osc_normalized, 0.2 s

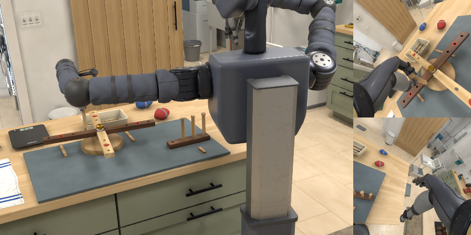R 466 -45 1353, 0 0 -100, 100 0 0, 96, tips 15 -12 123, 21 106 124, 4 106 125, -13 107 122, -28 104 102. L 490 582 1118, 0 -1 -100, -99 17 0, 5, tips 15 -38 124, 24 -61 125, 6 -55 125, -10 -42 56, -22 -42 51. Base. Camera -1292 456 1771, 91 -13 -38, -16 -99 -5

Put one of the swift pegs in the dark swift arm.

[0.000, 0.000, 0.000, 0.000, 0.000, 0.000, -1.00, 0.000, 0.000, 0.000, 0.000, 0.000, 0.000, 0.000, 0.000, 0.000, 0.000, 0.000, 0.000, 0.000, 0.000, 0.000, 0.040, 0.316, -0.021, -0.002, -0.009, 0.046, 1.00, 0.000, 0.000, 0.000, 0.000, 0.000, 0.000, 0.000, 0.000, 0.000, 0.000, 0.000, 0.000, 0.000, 0.000, 0.000, 0.000, 0.000, 0.000]
